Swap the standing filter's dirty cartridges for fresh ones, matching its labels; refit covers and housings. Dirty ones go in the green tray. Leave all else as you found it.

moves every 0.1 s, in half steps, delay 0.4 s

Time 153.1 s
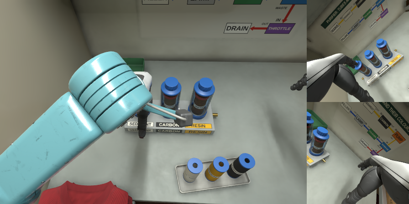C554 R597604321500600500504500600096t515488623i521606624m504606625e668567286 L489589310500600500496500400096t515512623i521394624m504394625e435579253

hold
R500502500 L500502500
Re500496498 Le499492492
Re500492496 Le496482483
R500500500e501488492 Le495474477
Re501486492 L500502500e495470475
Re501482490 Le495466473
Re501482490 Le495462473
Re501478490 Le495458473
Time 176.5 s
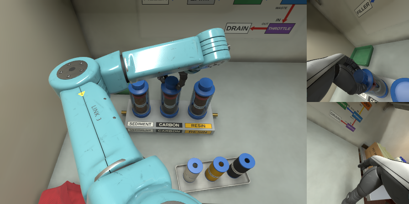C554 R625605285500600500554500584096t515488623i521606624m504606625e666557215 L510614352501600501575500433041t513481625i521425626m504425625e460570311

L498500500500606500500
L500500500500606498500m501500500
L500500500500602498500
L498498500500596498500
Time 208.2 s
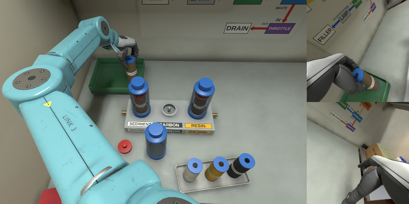C554 R625604285500600500554500584096t515488623i521606624m504606625e666557215 L471626391500600500446500416036t515478624i521427625m504428625e446566302

L496504518e518504516
L498522516e520508517
L499540508
L498554502
L498556500
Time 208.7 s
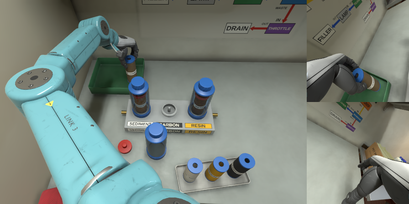C554 R625604285500600500554500584096t515488623i521606624m504606625e666557215 L471626392500600500446500416036t515478624i521427625m504428625e447566303

L500542500
L502524500
L500510500
Lt503475493i500518496m500508498
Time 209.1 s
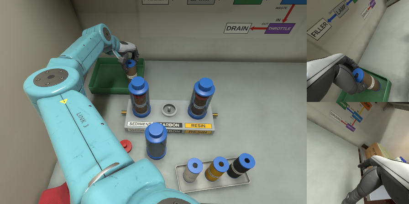C554 R625604285500600500554500584096t515488623i521606624m504606625e666557215 L470635393500600500446500416036t515478624i521427625m504428625e451569305

Lt501491498i500506499m500503499
L500502500500498500500t500501500i500499500m500499500
Lt500501500i499499500
Lt500501500i499498500m500498500
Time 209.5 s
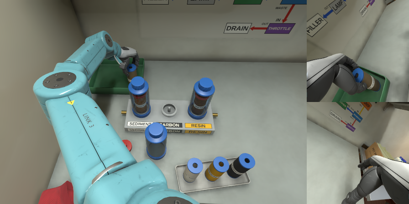C554 R625604285500600500554500584096t515488623i521606624m504606625e666557215 L471640394500600501446501416036t515478624i521427625m504428625e453573306

Lt500501500i500498500m500497500
Lt500506500i500495500m500494500
Lt500509500i500493500m500493500
Lt500506500i500496500m500495500
Lt500501500i500501500m500499500
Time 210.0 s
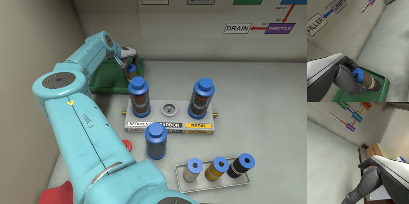C554 R625604285500600500554500584096t515488623i521606624m504606625e666557215 L471640393500600501446501416041t515481624i521424626m504426625e452572306

L500492500t500501500i500499500m500498500
L500480500
L500458500500502500500
L502434498500504500500
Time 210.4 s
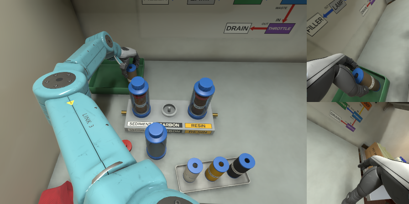C554 R625604285500600500554500584096t515488623i521606624m504606625e666557215 L471640393500600501446501416054t515488624i521418626m504419625e453572306

L509416489500514500500
L521408476500524500500
L537416460498530500500
L549430446498532500500
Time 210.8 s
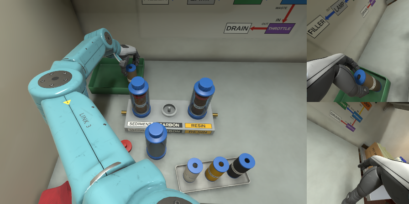C554 R625604285500600500554500584096t515488623i521606624m504606625e666557215 L471636393500600501446501416056t515489624i521418626m504417625e451570305

L559446435500534500500
L565458428500534500500
L570472424498532500500
L572480422498532498500t500501500i500499500m500499500
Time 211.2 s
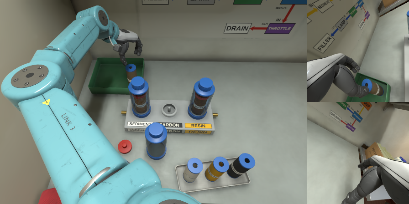C554 R625604285500600500554500584096t515488623i521606624m504606625e666557215 L475618389500600500434500425057t515489624i521417626m504417625e446564302

L574488423498532498500t500503500i500497500m500497500
L572494420498532500500
L572500420498534500500
L572504420498534498500
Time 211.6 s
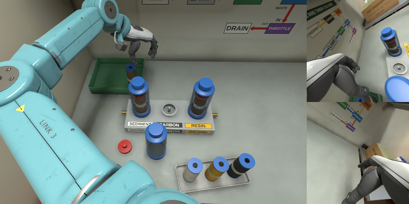C554 R625604285500600500554500584096t515488623i521606624m504606625e666557215 L488608374499600501418500443057t515489624i521417626m504417625e440559297

L572508420498532498500
L572510422498532500500
L572514422498532500500
L572518422500532500500
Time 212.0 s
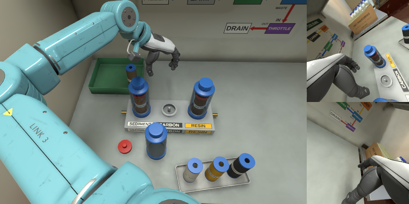C554 R625604285500600500554500584096t515488623i521606624m504606625e666557215 L502606359499600501408499461061t515491624i521415626m504415625e438557294

L570520422500532498500
L570520424498532498500e525516527
L570524424498532500500
L570526426500532500500
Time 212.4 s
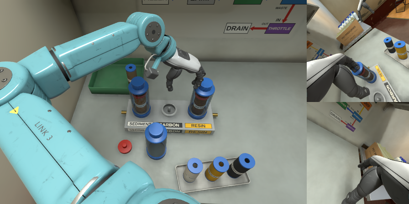C554 R625604285500600500554500584096t515488623i521606624m504606625e666557215 L519609340499600500401500487062t515492624i521415626m504415625e439559296

L568530424500532500500
L568532426500532500500
L568534426498532500500
L568536426498532500500
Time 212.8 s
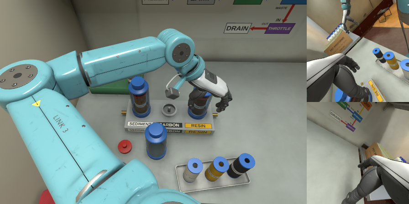C554 R625604285500600500554500584096t515488623i521606624m504606625e666557215 L532612326500600500400500508062t515492624i521415626m504414625e445563302

L561536431500530498500
L554536440500526498500e564532522
L540530457500520500500
L525520475500512500500
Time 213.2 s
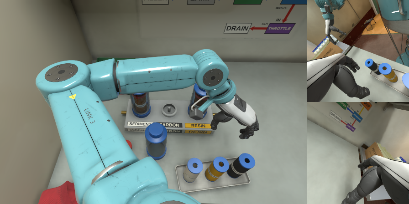C554 R625604285500600500554500584096t515488623i521606624m504606625e666557215 L549620308500600500406499534062t515492624i521415626m504414625e457571310

L512512487500506498500
hold
hold
hold
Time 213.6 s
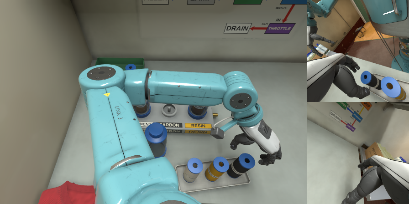C554 R625604285500600500554500584096t515488623i521606624m504606625e666557215 L560627295500600500415500552062t515492624i521415626m504414625e470578315

hold
L500510502
L500522502t500497500i500502500m500503500
L498536500t500495500i500504500m500505500
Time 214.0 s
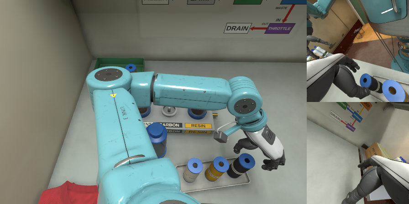C554 R625604285500600500554500584096t515488623i521606624m504606625e666557215 L562629294501600500416500554062t515492624i521415626m504414625e472579315

L498544500i500504500
L500540500t500496500i500502500m500501500
L500530500t500488499i500507499m500503499
L500516500t500497500i500505500m500505500
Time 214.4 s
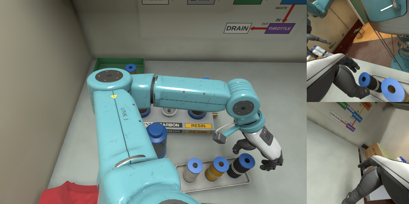C554 R625604285500600500554500584096t515488623i521606624m504606625e666557215 L562631294501600500416500554061t515491624i521415626m504415625e472580315

L500508500t500494500i500509500m500510500
Lm500511500
Li500502500m500504500
Lt500496499i500504499
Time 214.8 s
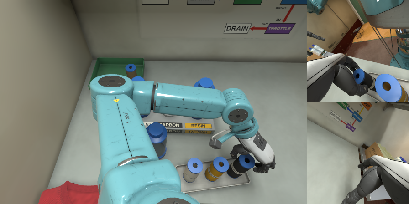C554 R625604285500600500554500584096t515488623i521606624m504606625e666557215 L562640294501600500416500554046t515482624i521422625m504420625e472583313

Lt501482496i500511497m500503498
L500498500t502470492i500519495m500508497
L500488500t503467490i499522494m501510497
L500472502t504467489i499523494m501511497
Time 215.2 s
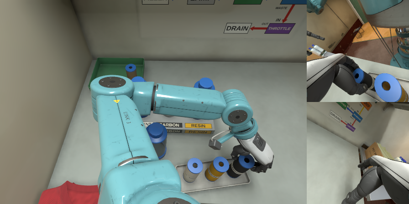C554 R625604285500600500554500584096t515488623i521606624m504606625e666557215 L562640294501600500416500554039t515482625i521426626m504428625e472584313

L493448507
L486428516
L469420534
L455424551
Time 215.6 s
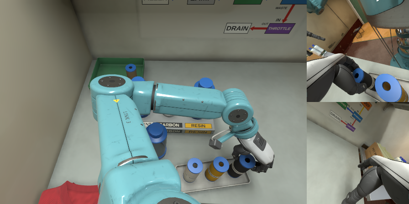C554 R625604285500600500554500584096t515488623i521606624m504606625e666557215 L562639294500600500416500554036t515479624i522427625m504428624e472584313

L444436564
L437448571
L432462576500500502500
L430472580e460472481
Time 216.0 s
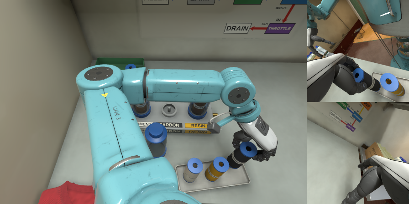C554 R625604285500600500554500584096t515488623i521606624m504606625e666557215 L557624299501600501416500554036t515478624i522427625m504428625e468577314

L429484582e470476484
L427492582e474482485
L427502582
L427510582
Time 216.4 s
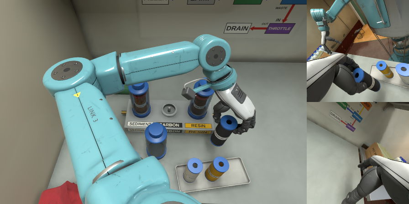C554 R625604285500600500554500584096t515488623i521606624m504606625e666557215 L543614314500600500416500554036t515478624i522427625m504428625e458570310

L428520580
L430528578
L439532569
L448534558
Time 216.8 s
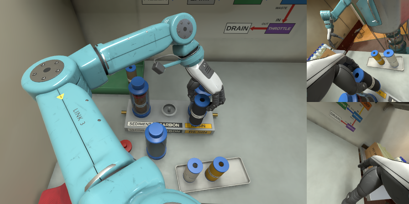C554 R625604285500600500554500584096t515488623i521606624m504606625e666557215 L528612332501600500416501554036t515478624i522427625m504428625e452566307

L465530542
L481522524
L493510509
L498502502
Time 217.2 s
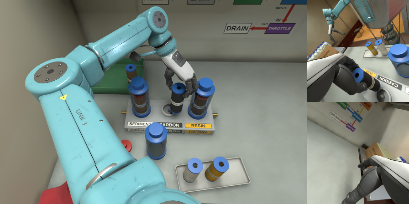C554 R625604285500600500554500584096t515488623i521606624m504606625e666557215 L513618347501600500416501554036t515478624i522427625m504428625e453567307

hold
hold
hold
L502506500
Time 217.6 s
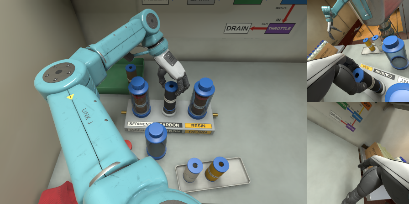C554 R625604285500600500554500584096t515488623i521606624m504606625e666557215 L509622352500600500416500554036t515478624i522427625m504428625e455569309

L502514500
L502526500
L500532500
L500530500
L500524500
L500518500t505468489i498524493
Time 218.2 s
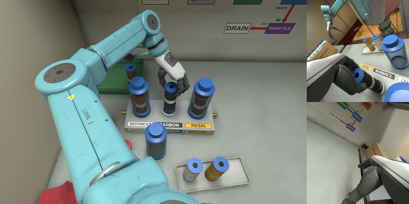C554 R625604285500600500554500584096t515488623i521606624m504606625e666557215 L510624352500600500416500554036t515478624i522427625m504428625e455569309

L500514500
hold
hold
hold
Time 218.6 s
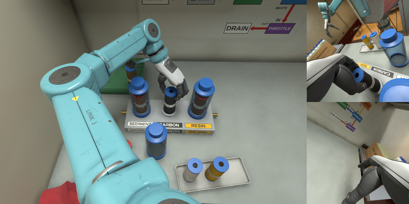C554 R625604285500600500554500584096t515488623i521606624m504606625e666557215 L510630352500600500416500554036t515478624i522427625m504428625e456572309

hold
hold
L500500500
hold
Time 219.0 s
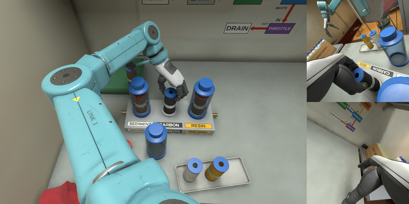C554 R625604285500600500554500584096t515488623i521606624m504606625e666557215 L510631352500600500416500554036t517478624i520427625m504429625e456572309

hold
Lt501468489i500524493
L500500500
hold
hold
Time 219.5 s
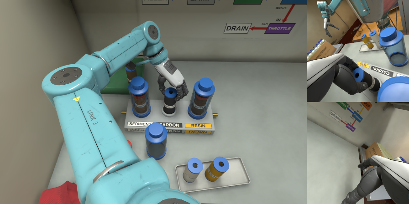C554 R625605285500600500554500584096t515488623i521606624m504606625e666557215 L510631352500600500416500554036t517478624i520427625m504429625e456572309

hold
Lt501477494i499517496m500508498
Lt500493499i500505499m500502499
Lt500501500i500499500m500499500
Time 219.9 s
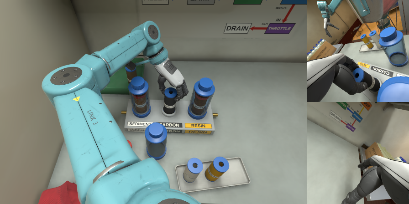C554 R625604285500600500554500584096t515488623i521606624m504606625e666557215 L510631352500600500416500554036t516478624i521427625m504429625e456572309

Lt500501500i500498500
Lt500501500i500498500m500498500
Lt500501500i500498500m500498500
Lt500506500i500495500m500493500
Lt500508500i500493500m500492500
Lt499506500i500496500m500495500
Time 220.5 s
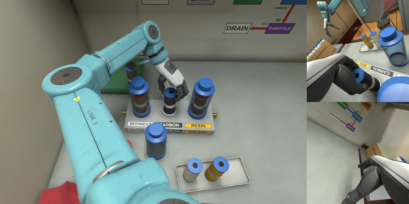C554 R625604285500600500554500584096t515488623i521606624m504606625e666557215 L510631352500600500416500554041t516481624i521424625m504427625e456572309

Lt499502500m500498500
L500498500t499501500i500499500m500498500
L500492500
L500478500t500501500
L500454500
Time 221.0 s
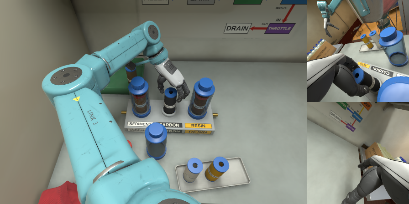C554 R625604285500600500554500584096t515488623i521606624m504606625e666557215 L510631352500600500416500554054t516488625i521418625m504419625e456572309

L496430498
L487416490
L474416479
L452436464
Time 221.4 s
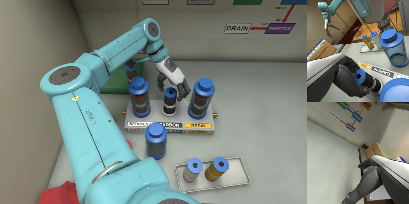C554 R625604285500600500554500584096t515488623i521606624m504606625e666557215 L510629352500600500416500554056t515489625i521418625m504417625e456571309

L435460452t500503500i500497500m500497500
L425488442t500507500i500493500m500493500
L421508438t500506500
L421526438
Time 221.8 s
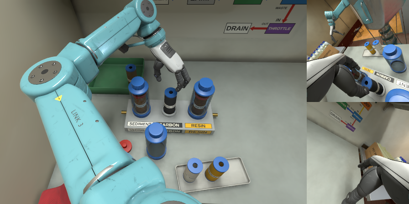C554 R625604285500600500554500584096t515488623i521606624m504606625e666557215 L506611349500600501416500554057t515489625i521417625m504417625e452566307

L423538442
L426548444e467466443
L432558447
L439570454
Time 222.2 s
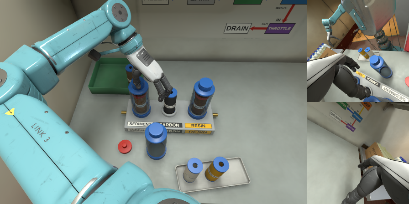C554 R625604285500600500554500584096t515488623i521606624m504606625e666557215 L492608338500600501416500554068t515494625i522412626m504412625e438557294

L446580461
L460590469
L470594478
L483590488
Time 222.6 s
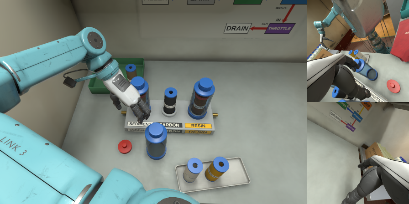C554 R625604285500600500554500584096t515488623i521606624m504606625e666557215 L475620325500600501416500554070t515495625i522411626m504411625e430549282

L491578493
L498554498
L500532498
L500514500
